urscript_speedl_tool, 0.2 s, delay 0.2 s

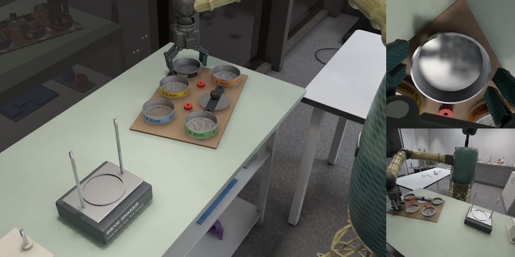R -18 820 1353, 1 100 0, 94 -1 33, 112. Base. Camera 860, 0 64 77, 100 -1 0

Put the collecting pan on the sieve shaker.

speedl(in_tool([0.001, 0.003, 0.003, 0.00, 0.00, 0.00]), a=5)
rq_move(0)
set_base([0.000, 0.000, 0.00])
